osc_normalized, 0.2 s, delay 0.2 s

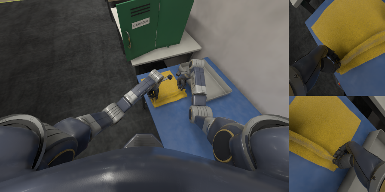R 513 -297 55, -52 -15 -84, 79 27 -54, 1, tips 17 40 124, 22 56 126, 4 56 125, -12 50 121, -27 52 110. L 433 -90 54, -51 -21 -84, -79 -28 55, 1, tips 17 -41 123, 21 -58 126, 5 -57 125, -12 -52 121, -28 -54 109. Base. Head 0 62. Camera 99 -1 715, 47 0 -88, 0 -100 0

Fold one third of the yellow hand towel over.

[-0.017, -0.004, 0.008, 0.000, 0.000, 0.000, 0.71, -0.001, -0.079, 0.013, 0.005, 0.058, 0.012, 0.004, 0.040, 0.005, 0.000, 0.026, -0.001, 0.002, 0.020, 0.000, -0.011, -0.005, 0.009, 0.000, 0.000, 0.000, 0.67, -0.005, 0.074, 0.008, -0.003, -0.047, 0.001, -0.001, -0.035, 0.002, 0.000, -0.037, -0.002, 0.000, -0.026, 0.000, 0.000, 0.000, 0.000, 0.000, 0.000]
